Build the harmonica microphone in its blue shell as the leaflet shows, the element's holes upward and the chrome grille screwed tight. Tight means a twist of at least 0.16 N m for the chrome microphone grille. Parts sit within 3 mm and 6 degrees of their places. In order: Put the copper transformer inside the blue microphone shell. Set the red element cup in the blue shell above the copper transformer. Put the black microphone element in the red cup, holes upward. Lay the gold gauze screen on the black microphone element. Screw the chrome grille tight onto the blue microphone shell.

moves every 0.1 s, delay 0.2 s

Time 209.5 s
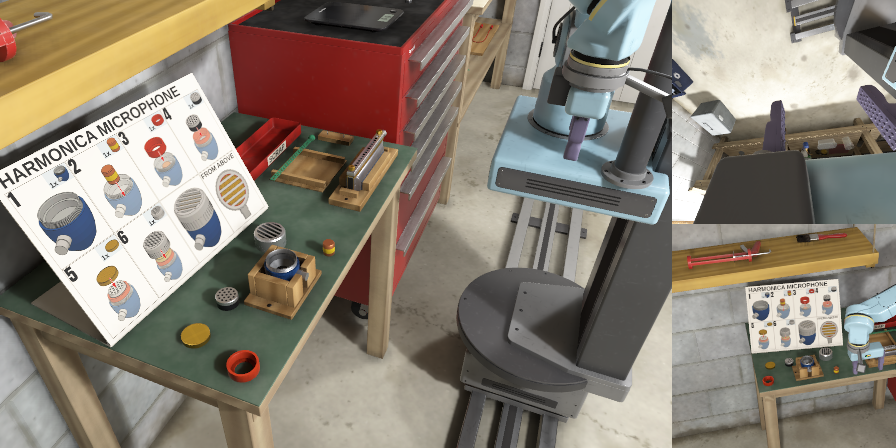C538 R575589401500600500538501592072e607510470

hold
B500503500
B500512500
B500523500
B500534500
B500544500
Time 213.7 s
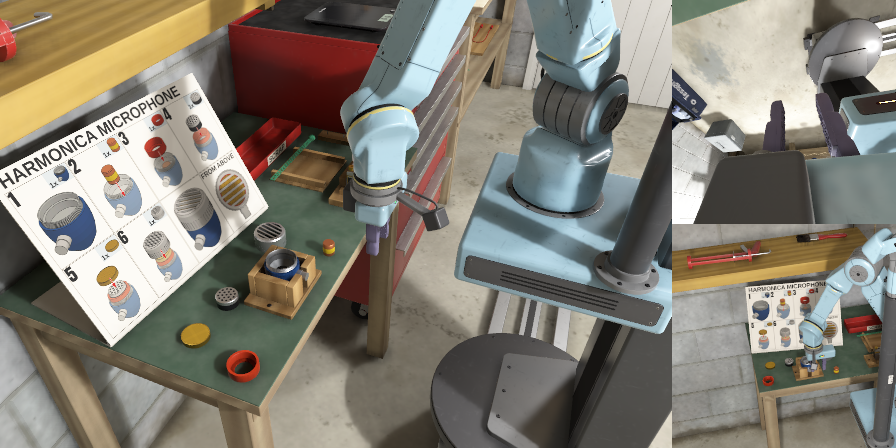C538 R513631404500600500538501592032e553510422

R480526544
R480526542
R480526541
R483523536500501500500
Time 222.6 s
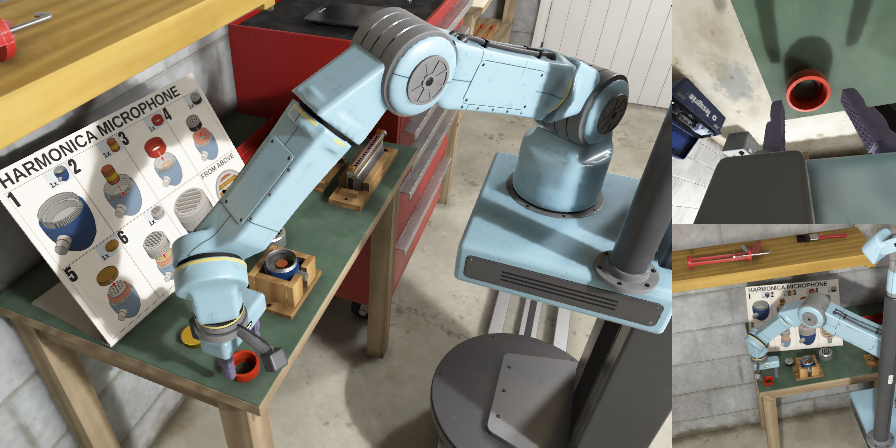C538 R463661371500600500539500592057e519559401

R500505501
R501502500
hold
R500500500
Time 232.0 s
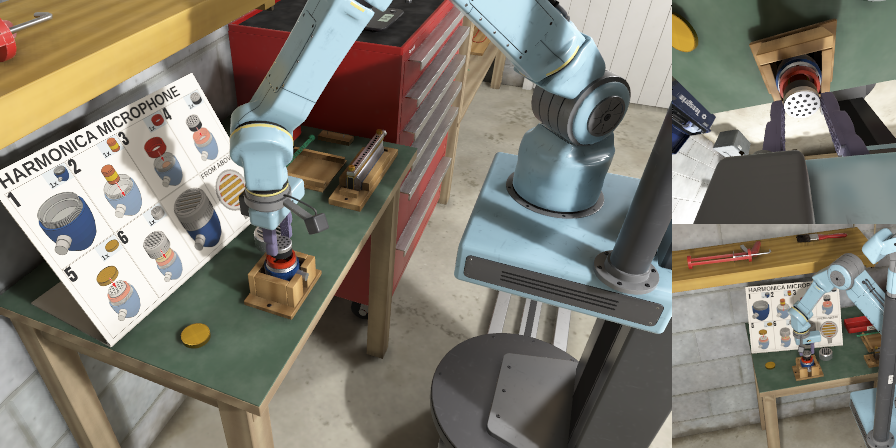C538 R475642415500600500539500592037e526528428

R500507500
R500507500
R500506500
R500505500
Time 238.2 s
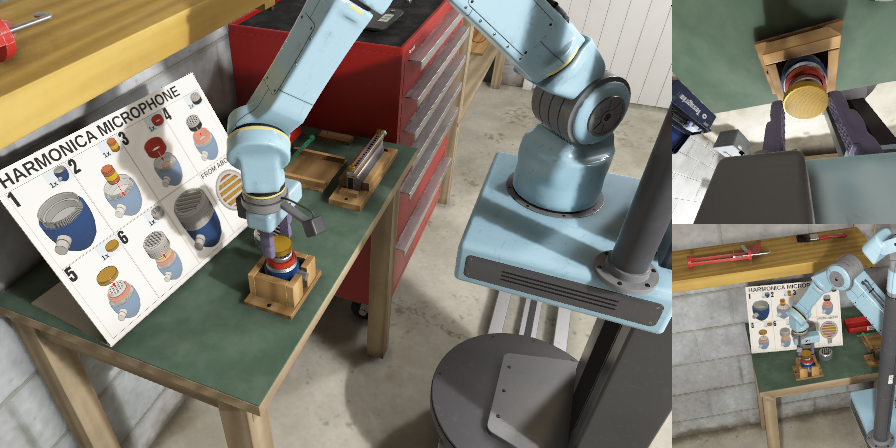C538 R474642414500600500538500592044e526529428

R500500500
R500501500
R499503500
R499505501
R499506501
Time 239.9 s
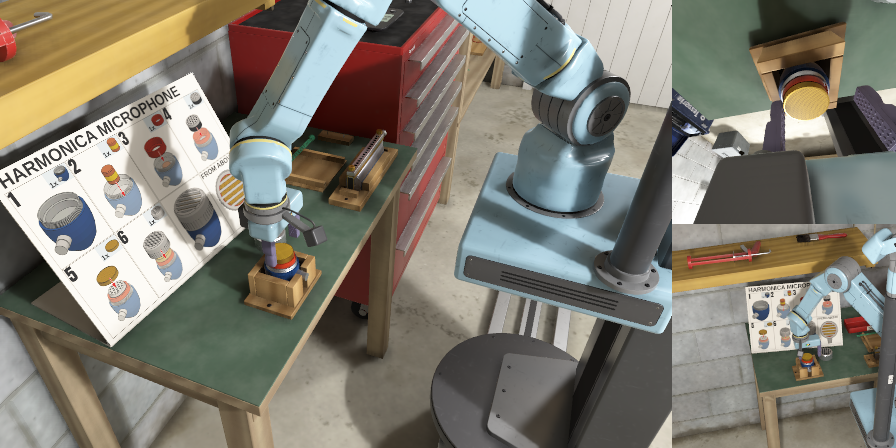C538 R474647414500600500538500592069e523532427

R500497499
R500491499
R498488504
R495487513
R491492525
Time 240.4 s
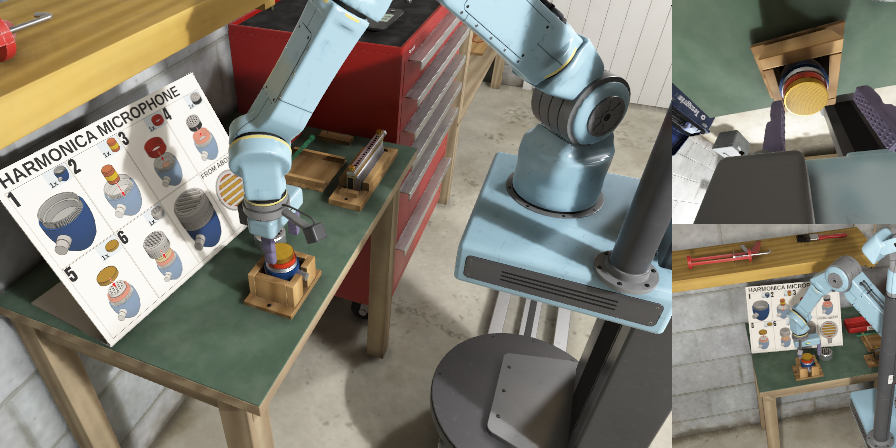C538 R474644414500600500538500592069e524531427

R488500537
R486508544
R486514544
R489518537
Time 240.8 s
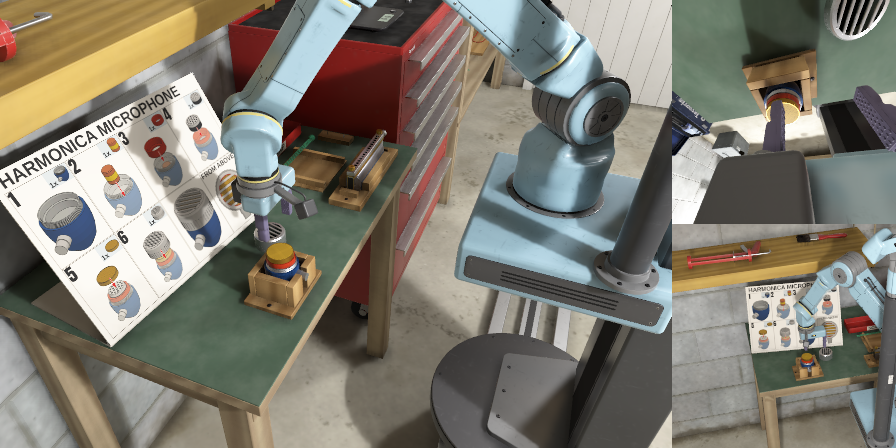C538 R470642427500600500538500592069e523529434

R492520529
R494519520
R496515510
R499509503
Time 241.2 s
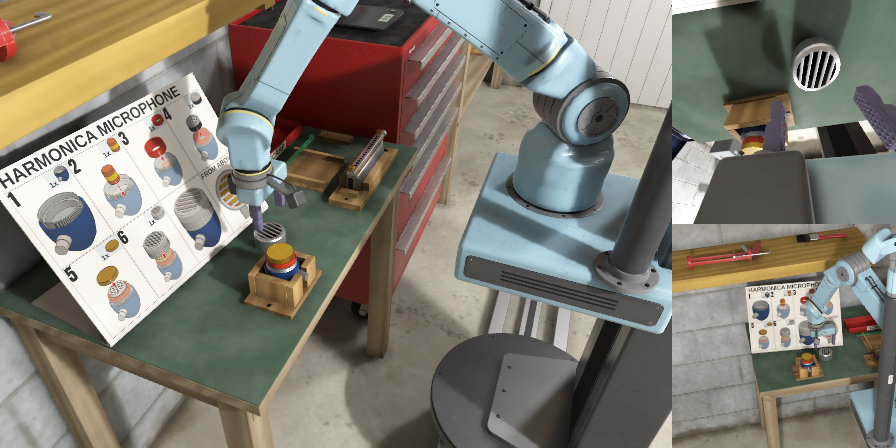C538 R465650442500600500538500592069e517535444

hold
hold
hold
R500506500
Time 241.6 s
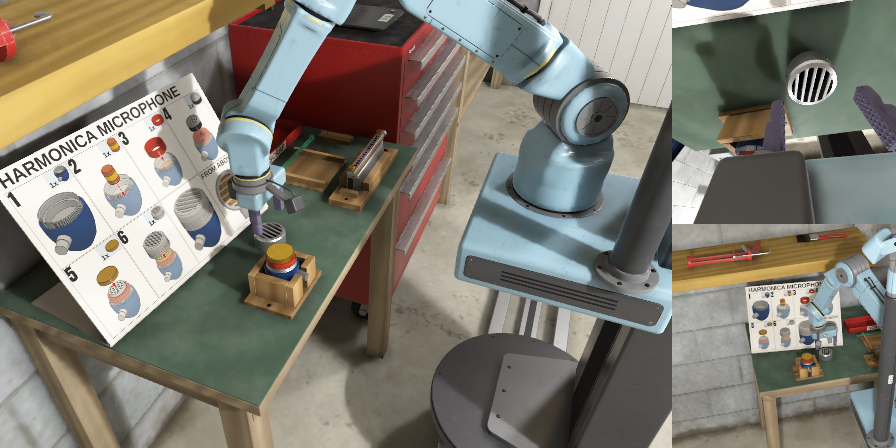C538 R464654443500600500538500592069e514538445

R500511501
R500514501
R500513501
R500512500
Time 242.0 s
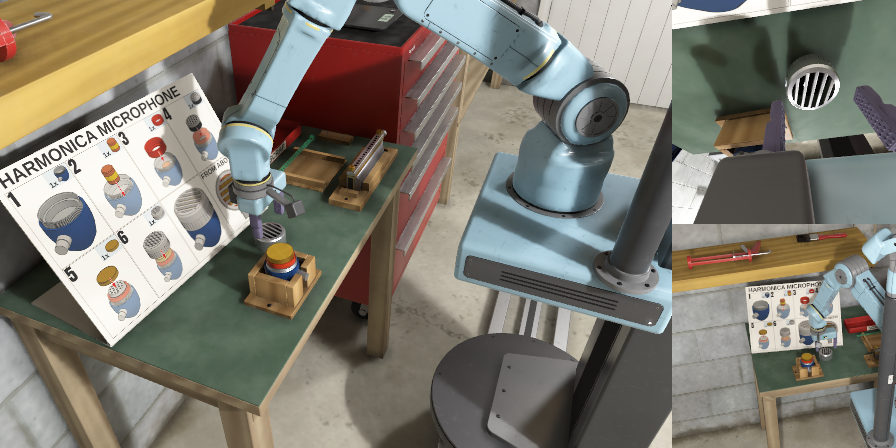C538 R464657443500600500538500592069e513540445

R500510501
R500508501
R500507501
R500504500
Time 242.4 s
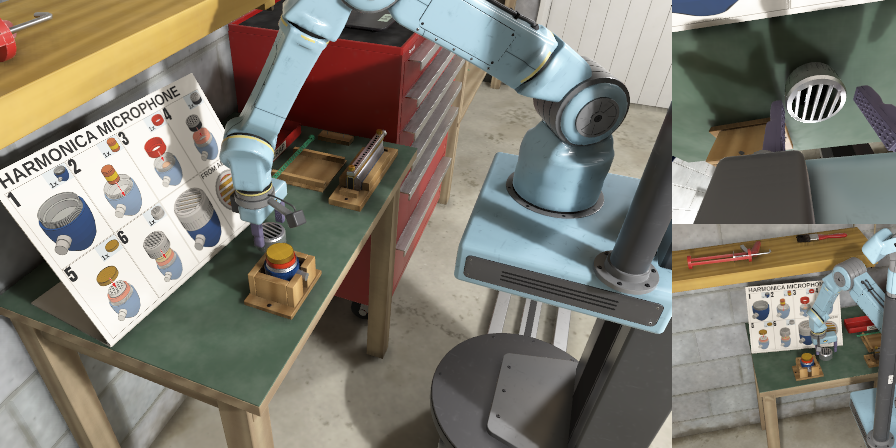C538 R464662444500600500538500592069e511543445

hold
R500500500
hold
R500500500500500500486
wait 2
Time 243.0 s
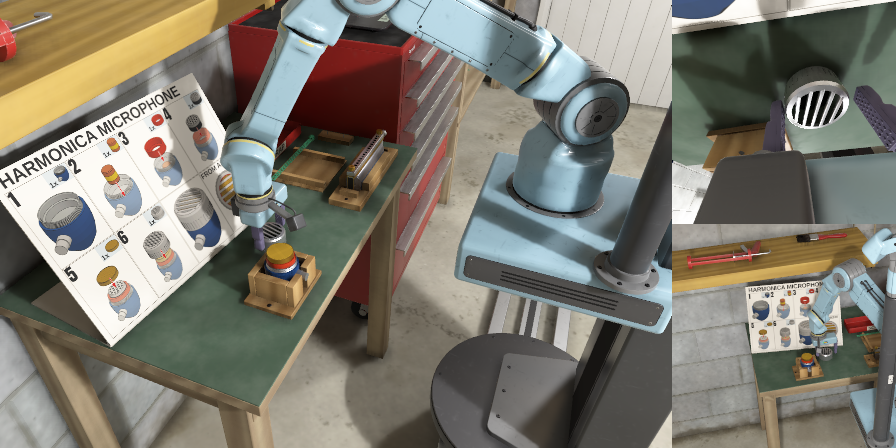C538 R464663444500600500538500592069e510545446

hold
R500499500
R500494500500500500495
R501487500
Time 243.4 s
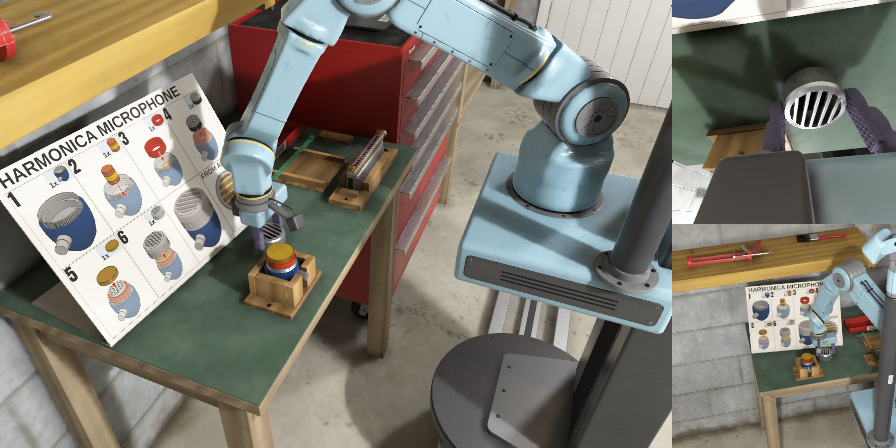C538 R464663444500600500538500592058e510545446

R502479499500494500500
R503474496500486500500
R506472492500476500500
R509473488500466500500
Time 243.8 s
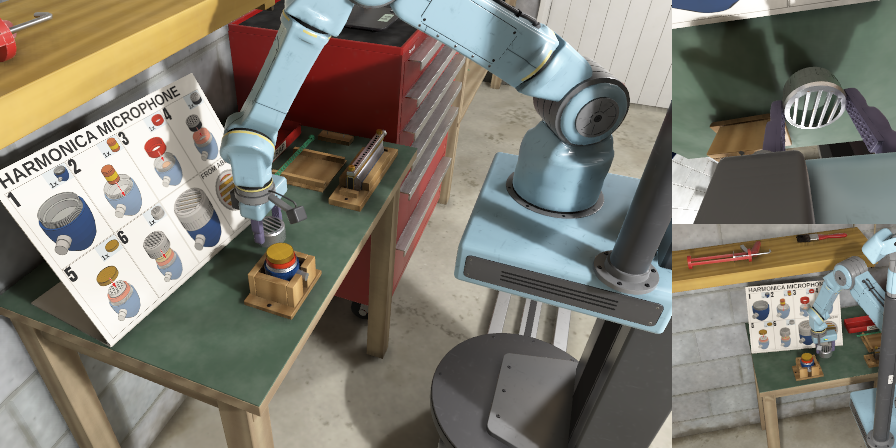C538 R465658444500600500535500594058e512541446

R510477485500461500500
R511481485500461499500
R512484484500460499500
R512486483499461500500
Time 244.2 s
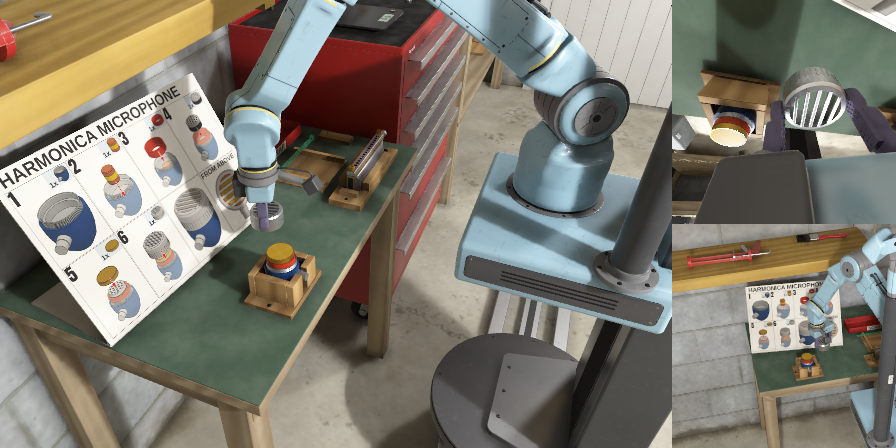C538 R468648440500600500497500600058e519532448

R513489482499461500500
R514490482500460500500
R515491480500461500500
R515493479500463500500
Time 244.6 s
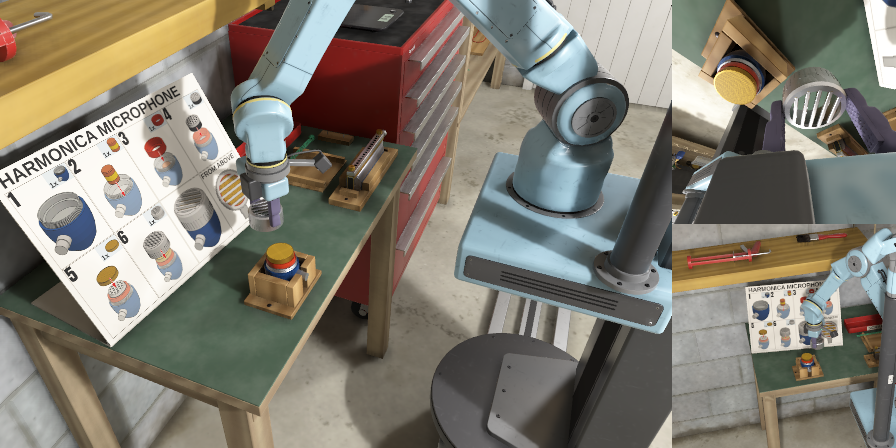C538 R473641433500600500441500581058e523527451

R515496479500468500500
R515499480499474500500
R511503485499484500500
R506506491500493500500
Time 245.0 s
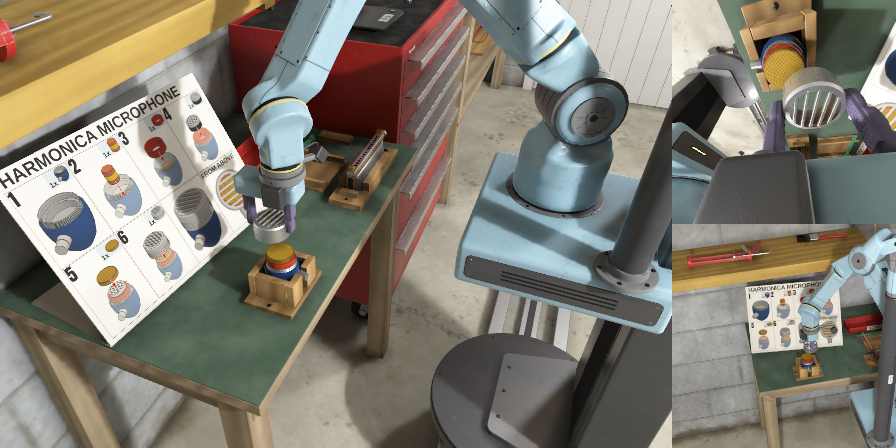C538 R480637423500600500405500530058e525524451

R503505495
R501502499
R500500501500500500500
hold
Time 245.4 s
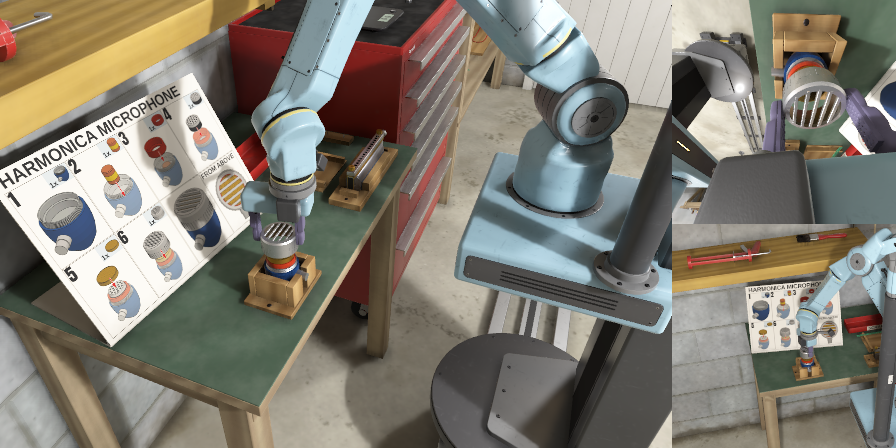C538 R484639418500600500401500514058e525525449

R500501500
R500505499
R499510499
R499511500
